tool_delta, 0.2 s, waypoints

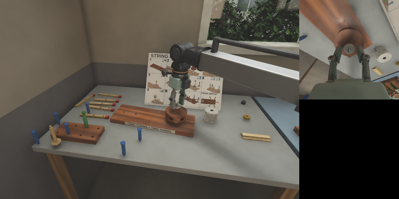R 123 375 628, 0 100 0, 79 0 62, 45. Base. Camera 494, 0 49 87, 100 0 0

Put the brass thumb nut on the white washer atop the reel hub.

R491514449500500501500
